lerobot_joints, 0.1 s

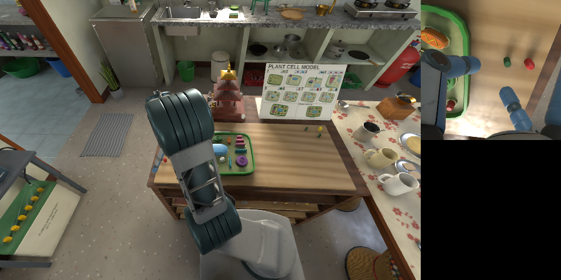R joints -73 46 19 113 3 47 -26, 432 311 97, 2 -3 -100, 63 78 -1, 43, tips 0 -31 157, 124 0 138, 0 31 158, -124 0 138. Torso joints 538. Base. Camera 14 163 742, 60 0 -80, 0 -100 0
{"j1.pos": -73.3, "j2.pos": 46.1, "j3.pos": 19.3, "j4.pos": 113.2, "j5.pos": 2.8, "j6.pos": 47.1, "j7.pos": -25.8, "grip.pos": 27, "thumb_x.pos": 0.0, "thumb_y.pos": -31.0, "thumb_z.pos": 157.2, "index_x.pos": 123.9, "index_y.pos": 0.0, "index_z.pos": 138.3, "middle_x.pos": 0.0, "middle_y.pos": 30.6, "middle_z.pos": 157.7, "ring_x.pos": -123.7, "ring_y.pos": 0.0, "ring_z.pos": 138.4, "t1.pos": 538.1, "forward.pos": 0.0, "left.pos": 0.0, "turn_left.pos": 0.0}

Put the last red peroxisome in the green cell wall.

{"j1.pos": -74.6, "j2.pos": 42.4, "j3.pos": 25.2, "j4.pos": 105.0, "j5.pos": 0.4, "j6.pos": 49.5, "j7.pos": -20.4, "grip.pos": 27, "thumb_x.pos": 0.0, "thumb_y.pos": -31.1, "thumb_z.pos": 157.2, "index_x.pos": 124.0, "index_y.pos": 0.0, "index_z.pos": 138.0, "middle_x.pos": 0.0, "middle_y.pos": 30.7, "middle_z.pos": 157.6, "ring_x.pos": -123.4, "ring_y.pos": 0.0, "ring_z.pos": 138.3, "t1.pos": 538.5, "forward.pos": 0.0, "left.pos": 0.0, "turn_left.pos": 0.0}
